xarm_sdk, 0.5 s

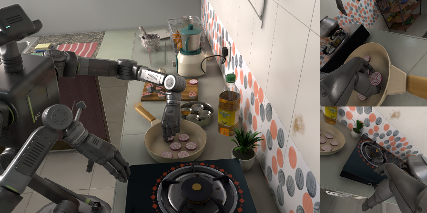R 434 -245 984, 0 0 -100, 100 0 0, 96, tips 15 -12 123, 21 106 124, 4 106 125, -13 107 122, -28 104 102. L 536 139 820, 0 0 -100, 5 100 0, 25, tips 15 -18 124, 15 -72 125, 7 -44 69, -10 -41 62, -22 -40 56. Base. Camera 763 -859 1631, -21 81 -54, 98 20 -7
right.set_servo_cartesian([434.0, -245.0, 984.5, -179.9, -0.1, 90.0])
right.set_gripper_position(850)
right.move_thumb(14.9, -12.0, 123.1)
right.move_index(21.1, 105.6, 124.2)
right.move_middle(3.9, 106.3, 125.3)
right.move_ring(-12.6, 106.7, 121.6)
right.move_little(-28.2, 104.3, 102.2)
left.set_servo_cartesian([536.1, 138.6, 820.3, -179.9, 0.0, 177.3])
left.set_gripper_position(224)
left.move_thumb(14.8, -17.7, 124.1)
left.move_index(15.4, -72.4, 125.3)
left.move_middle(6.7, -43.6, 69.1)
left.move_ring(-10.3, -40.6, 62.0)
left.move_little(-21.8, -40.3, 55.7)
base.move(0.0, 0.0, 0.0)

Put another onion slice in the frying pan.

right.set_servo_cartesian([434.1, -245.1, 984.4, -179.9, 0.0, 90.0])
left.set_servo_cartesian([535.8, 138.9, 819.6, -179.9, 0.0, 177.3])
left.set_gripper_position(272)
left.move_thumb(14.9, -13.7, 124.1)
left.move_index(15.3, -76.5, 125.5)
left.move_middle(6.7, -43.6, 69.9)
left.move_ring(-10.0, -40.7, 62.4)
left.move_little(-21.2, -39.8, 56.0)
base.move(0.0, 0.1, 0.0)
